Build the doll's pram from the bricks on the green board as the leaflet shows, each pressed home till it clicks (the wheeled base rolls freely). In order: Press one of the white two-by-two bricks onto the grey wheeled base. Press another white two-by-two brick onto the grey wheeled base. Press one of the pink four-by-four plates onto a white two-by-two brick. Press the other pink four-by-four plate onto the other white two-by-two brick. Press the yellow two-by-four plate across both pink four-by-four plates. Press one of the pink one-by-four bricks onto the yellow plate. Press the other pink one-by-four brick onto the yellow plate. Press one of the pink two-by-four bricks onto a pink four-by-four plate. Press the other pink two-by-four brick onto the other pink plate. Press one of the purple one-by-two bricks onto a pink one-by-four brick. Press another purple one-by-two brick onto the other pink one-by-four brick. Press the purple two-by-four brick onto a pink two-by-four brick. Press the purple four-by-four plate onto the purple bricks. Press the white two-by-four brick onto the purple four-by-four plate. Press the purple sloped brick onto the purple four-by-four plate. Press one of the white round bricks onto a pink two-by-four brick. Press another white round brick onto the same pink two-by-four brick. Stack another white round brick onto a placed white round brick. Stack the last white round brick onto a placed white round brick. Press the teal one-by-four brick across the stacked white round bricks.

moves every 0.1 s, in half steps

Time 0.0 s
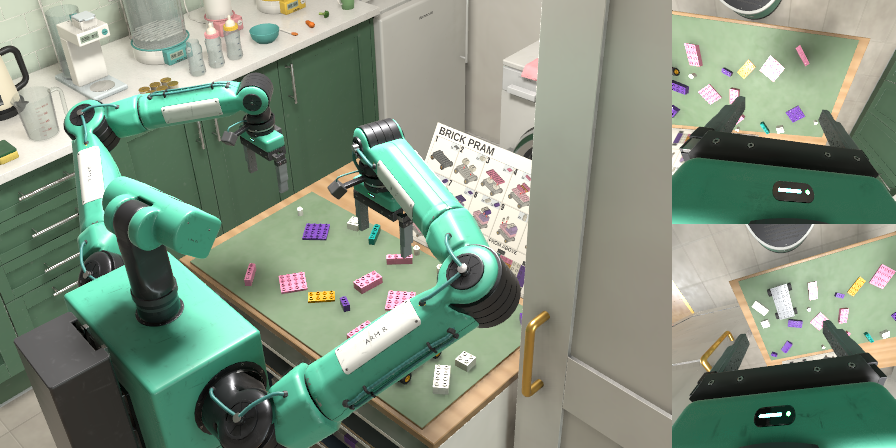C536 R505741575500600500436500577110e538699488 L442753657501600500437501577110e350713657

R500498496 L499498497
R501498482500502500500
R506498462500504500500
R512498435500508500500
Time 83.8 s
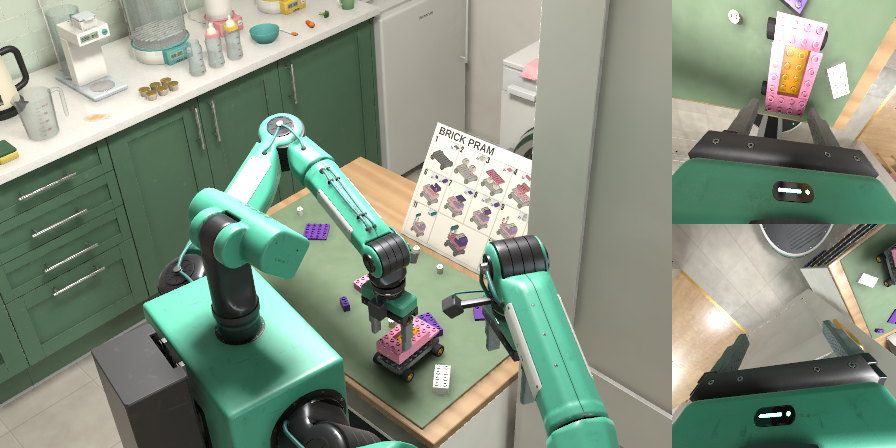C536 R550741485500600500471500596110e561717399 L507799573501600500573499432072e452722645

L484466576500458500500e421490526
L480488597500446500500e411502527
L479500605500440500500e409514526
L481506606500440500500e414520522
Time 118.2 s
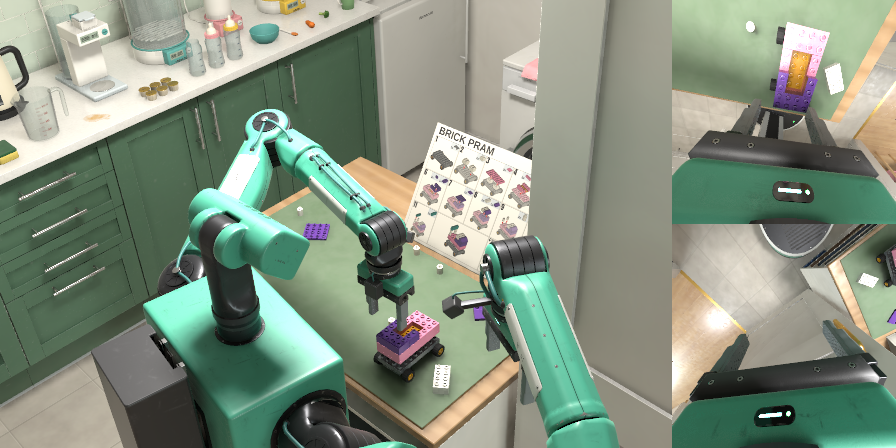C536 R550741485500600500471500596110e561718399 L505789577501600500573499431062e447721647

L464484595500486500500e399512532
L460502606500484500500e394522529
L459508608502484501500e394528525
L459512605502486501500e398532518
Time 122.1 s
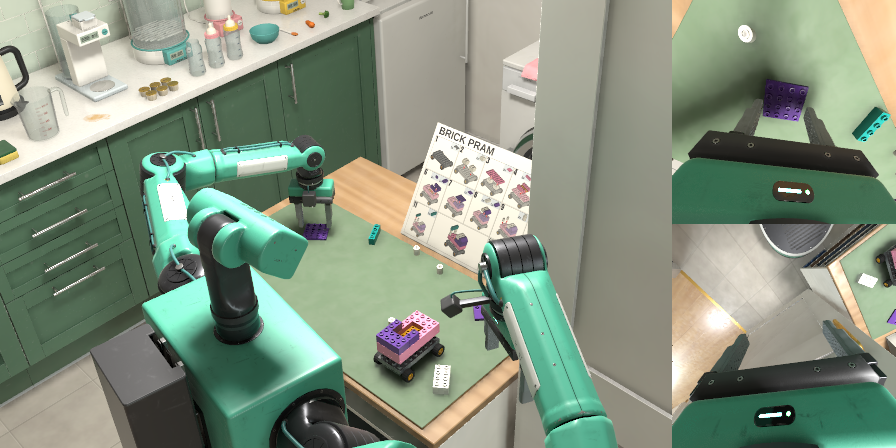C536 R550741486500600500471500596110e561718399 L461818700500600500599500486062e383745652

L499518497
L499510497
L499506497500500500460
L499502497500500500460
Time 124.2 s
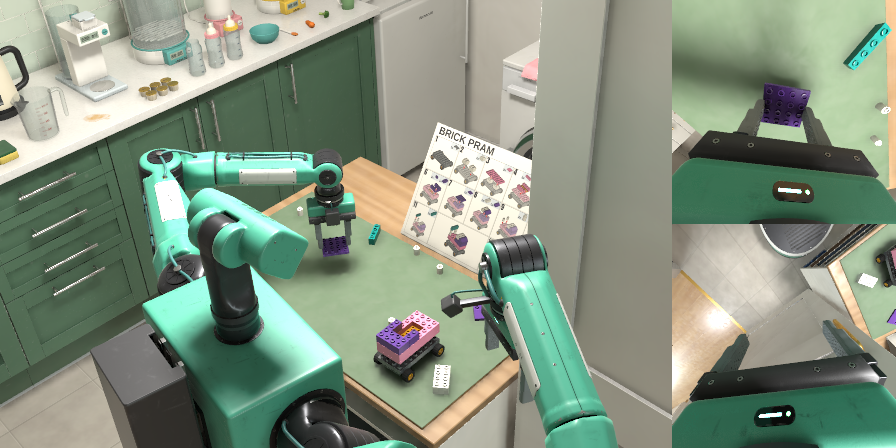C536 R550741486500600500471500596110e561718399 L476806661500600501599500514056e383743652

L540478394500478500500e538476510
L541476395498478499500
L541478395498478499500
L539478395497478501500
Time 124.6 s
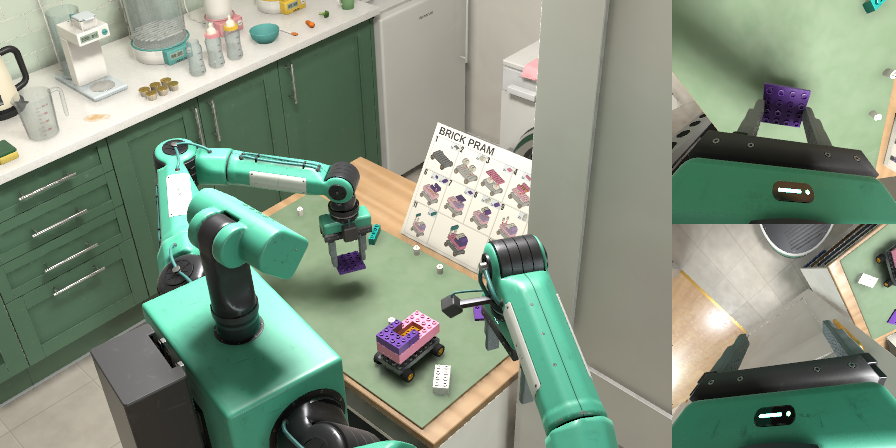C536 R550741486500600500471500596110e561717399 L486801638501600501595499530056e393739654

L539478395497478501500e568472509
L539478395498478499500e578468505
L540478394500478500500e583466504
L539478395500478500500
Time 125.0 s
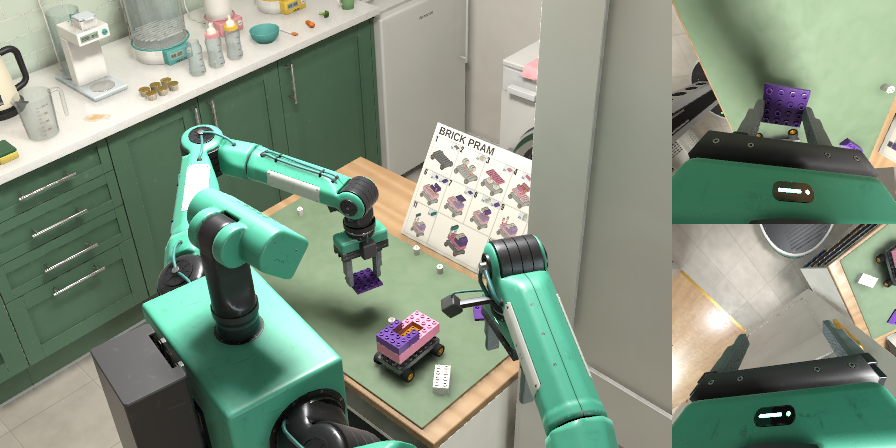C536 R550741485500600500471500596110e561717399 L495797615501600500589499546056e409732655

L539478395498478499500
L539478395498478499500
L539478395498478499500e604462479
L538480397500478500500e605462473
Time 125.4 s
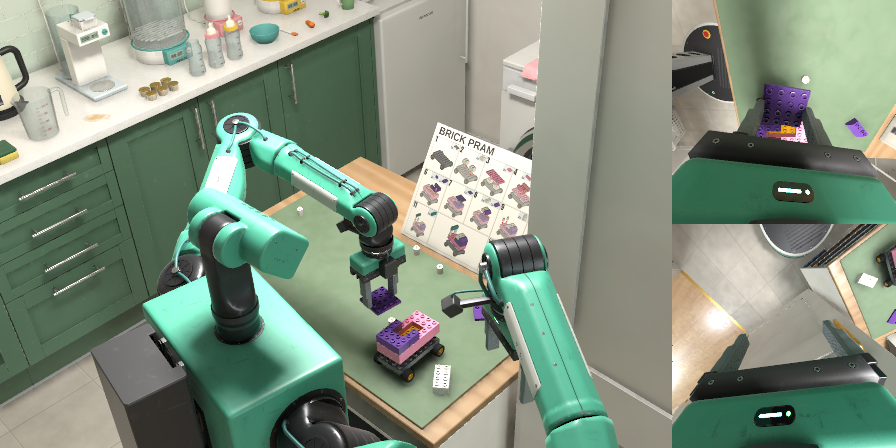C536 R550741485500600500471500596110e561717399 L504792593501600500580499560056e430725652

L535482402500478500500e598468469
L531488414498482499500e585476468
L522500437498486499500
L514512460498490499500
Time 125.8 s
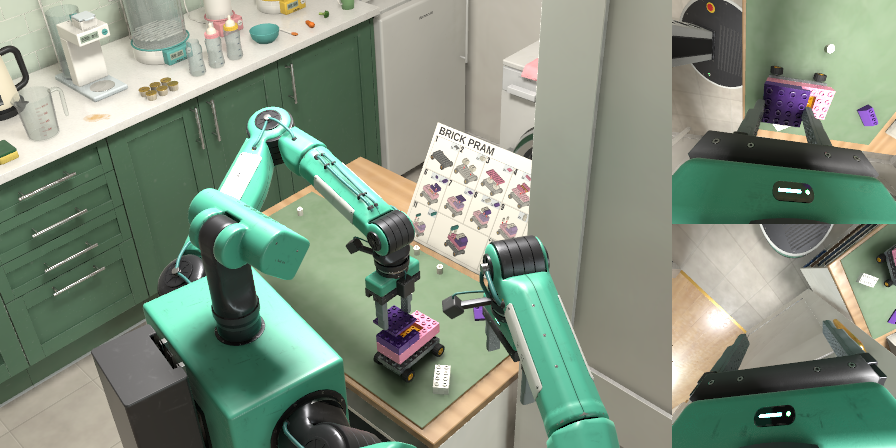C536 R550741485500600500471500596110e561717399 L510791576501600500572499570056e449719645

L507516479
L502514492
L498508499
hold
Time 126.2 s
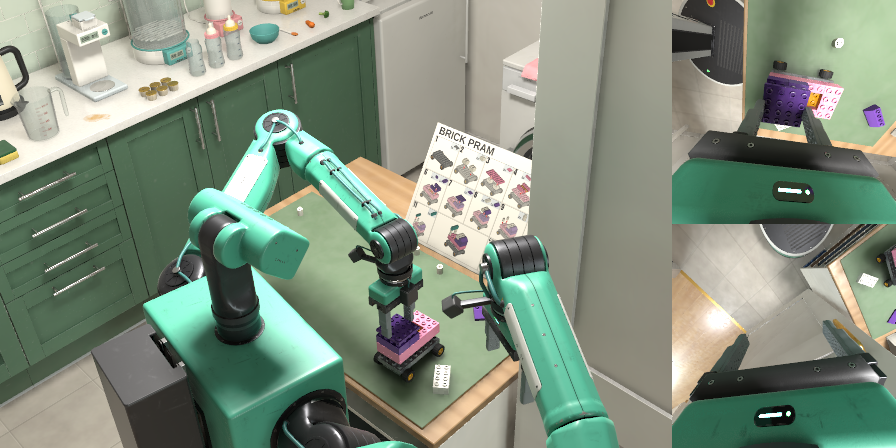C536 R550741485500600500471500596110e561718399 L511794574501600499571500570056e453720644

hold
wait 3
L496500502
hold
hold
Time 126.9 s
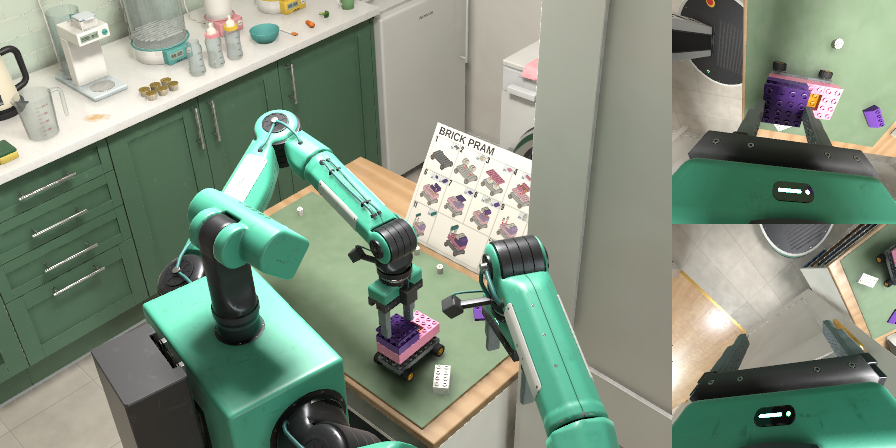C536 R550741485500600500471500596110e561718399 L511794574501600499571500570056e452720645

L496498500
hold
L497500501
L499504502501498498500
L497506501
L497506501
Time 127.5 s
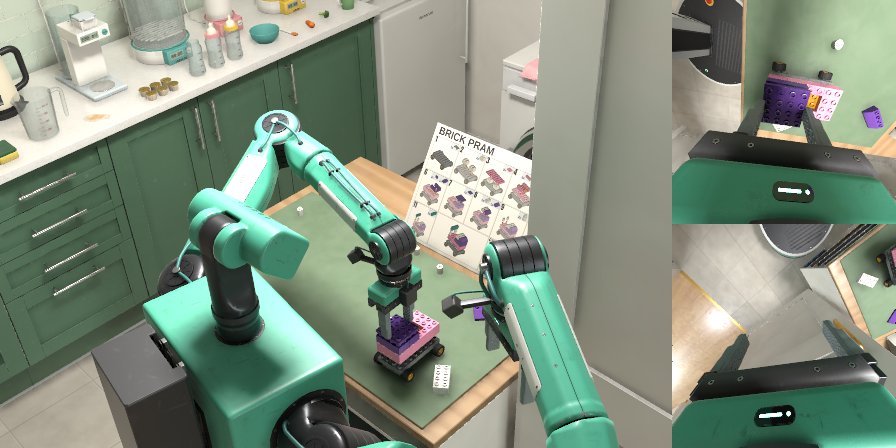C536 R550741485500600500471500596110e561718399 L511795574502600500570499571056e452721645

L497506501
L498508499
L497510498
L496516500
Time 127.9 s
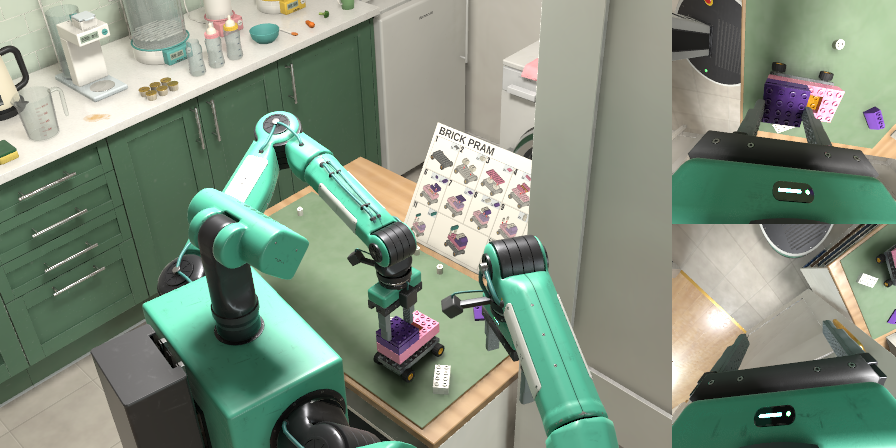C536 R550741485500600500471500596110e561717399 L511796574502600500571499571056e453721645

L496524502499500502500
L496532502
L496534502
hold
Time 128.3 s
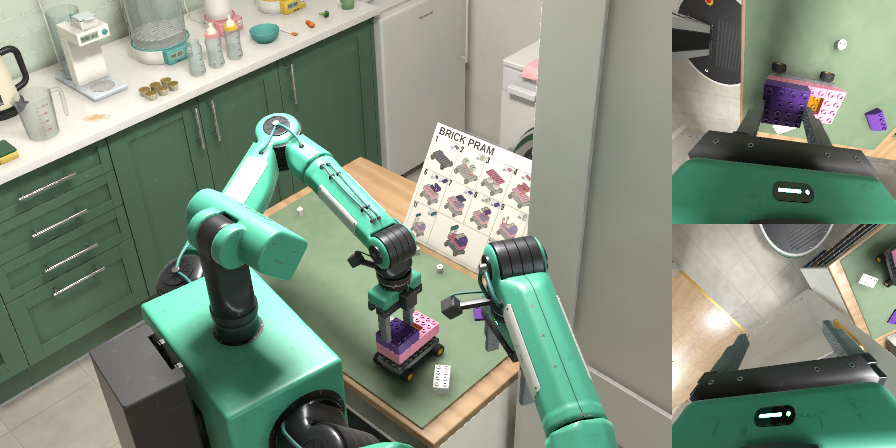C536 R550741485500600500471500596110e561717399 L511797574502600499571499571057e453723645

hold
L496514502
L497502501500500500510e501494498
L497498501500500500509
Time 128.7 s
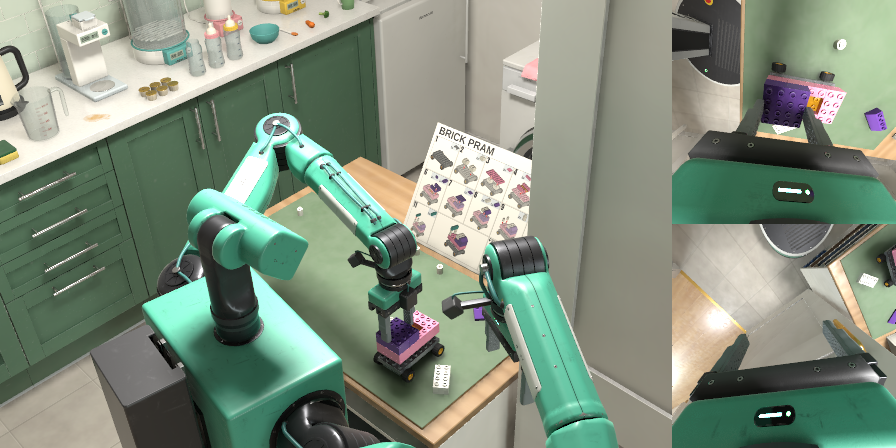C536 R550741485500600500471500596110e561718399 L511797574502600499570499571066e453722645

hold
hold
L497496498500498500500
L503478495500494500500
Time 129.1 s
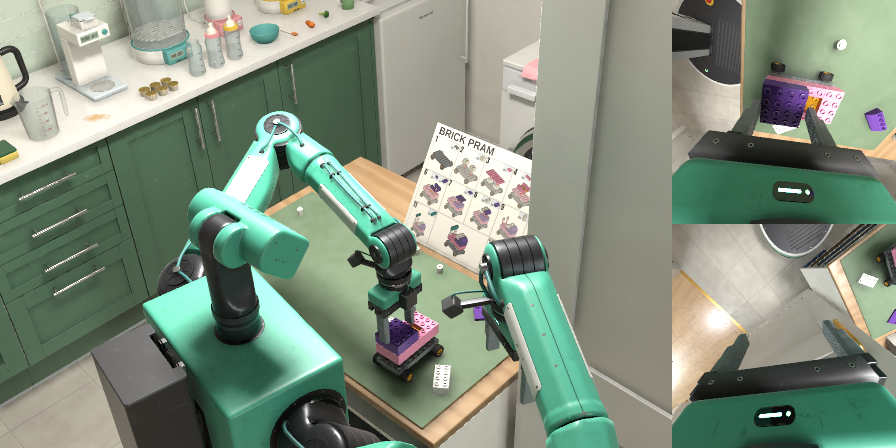C536 R550741485500600500471500596110e561717399 L511797574501600499570499571065e453721645

L515464490500486500500
L539470476500468500500
L560488463500450500521
L570522457500444500500e577494454
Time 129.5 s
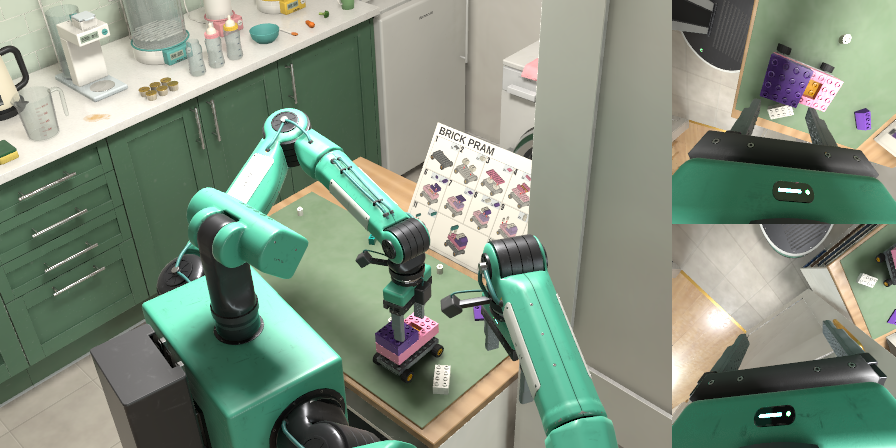C536 R550741485500600500471500596110e561717399 L519792569501600499552500586078e460718640

L565556459501446498500
L550574469501458498500
L532580479498470499500
L517570491499482497500
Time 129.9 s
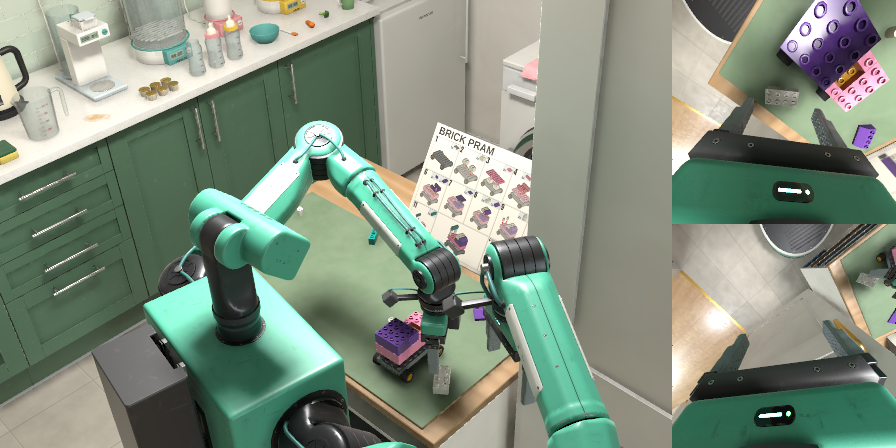C536 R550741485500600500471500596110e561717399 L531806562501600500522500598086e475723632

L507552495499492497500
L502534497
L498520499500498500500
L497508501
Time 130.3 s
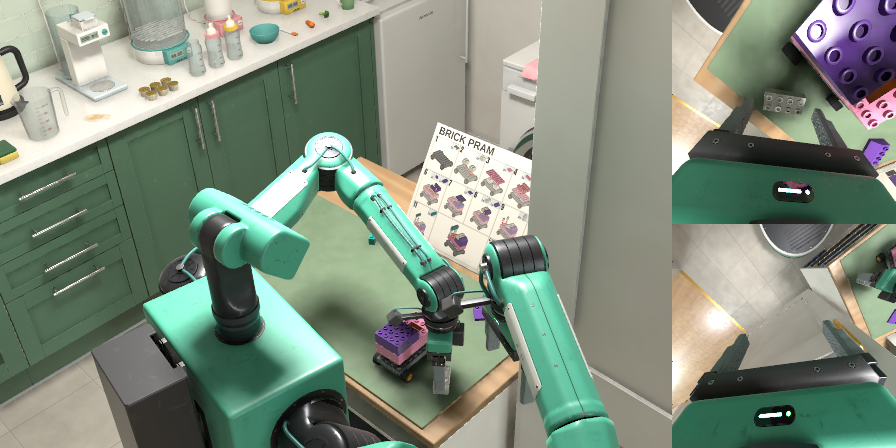C536 R550741485500600500471500596110e561717399 L532815561502600500517500598086e478728631

hold
hold
L497510501e504502498
L497520501499502497500
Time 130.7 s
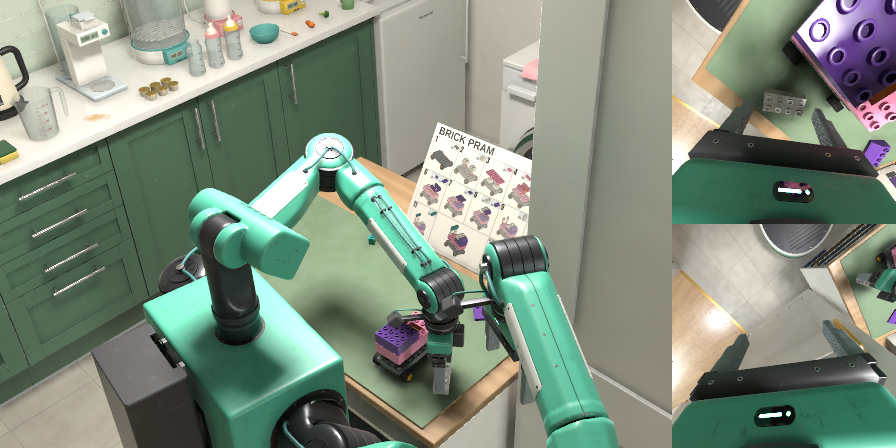C536 R550741485500600500471500596110e561717399 L532816561502600500517500599086e478728630

L497522501
L497516501
L497510501
L496506500500500500460
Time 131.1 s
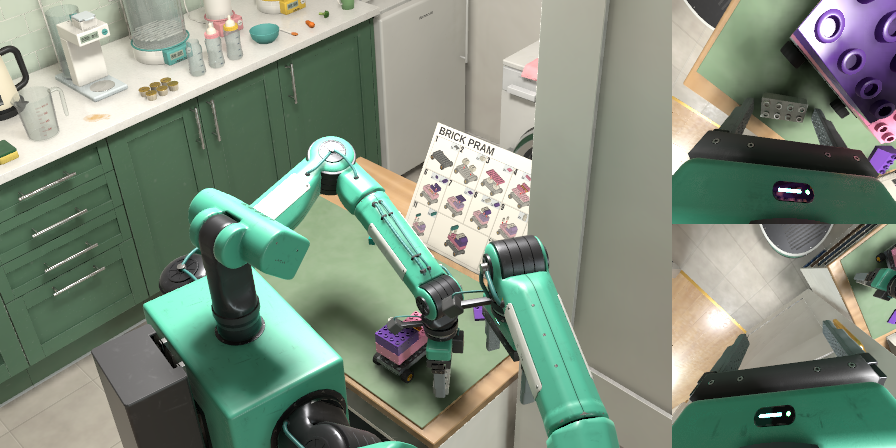C536 R550741485500600500471500596110e561717399 L532820561503600500518500598086e479731630

L497504498500500500460
L498502499500500500460
L497500501500500500460
L497500501500500500490
L497500501500500500490
L497502501500500500490
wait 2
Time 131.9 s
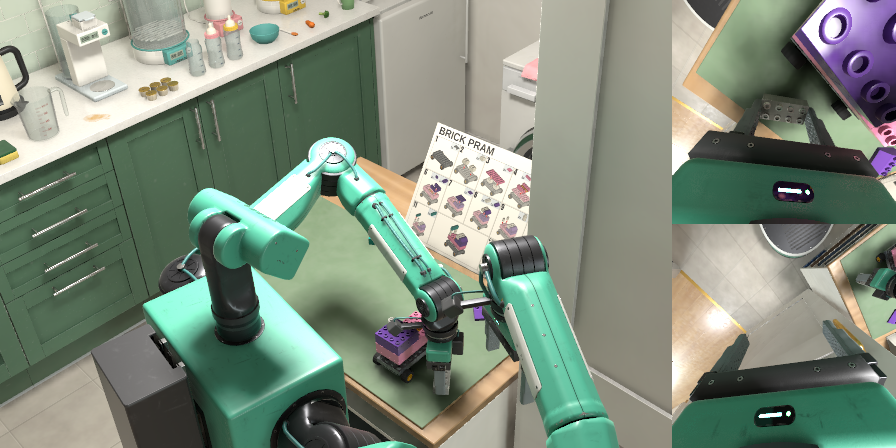C536 R550741485500600500471500596110e561717399 L532821561502600499518500598062e479731630

hold
hold
L497480501
L495452501500498500500
L491426504500492500500e477456508
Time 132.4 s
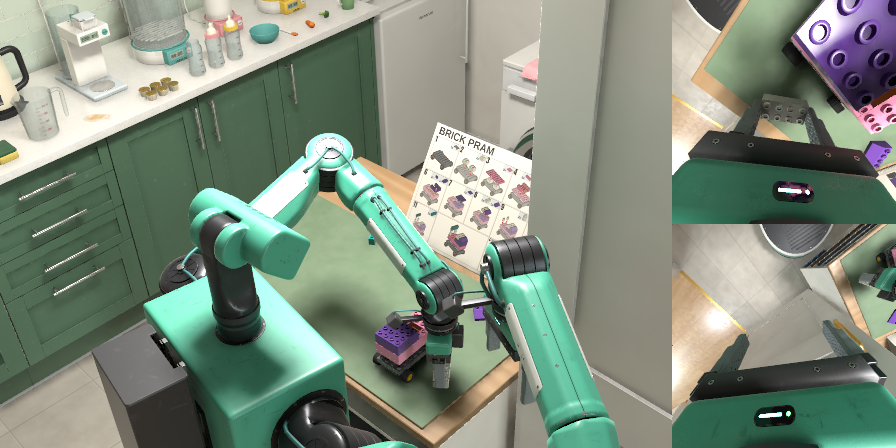C536 R550741485500600500471500596110e561717399 L532814561502600499517500599062e478729631

L486412508500486500500e470446508
L483400513500480500500e463444509
L478400518500472500500e456446512
L467418525499456502500e450454515
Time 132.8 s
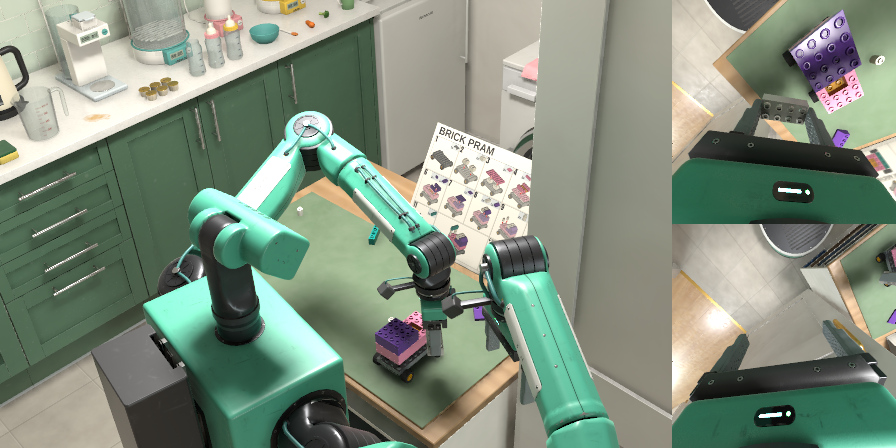C536 R550741485500600500471500596110e561717399 L528793565503600500498500600062e470716633

L458442534499442502500e445462519
L453468538500436500500
L453484538500434500500
L455494534500436500500
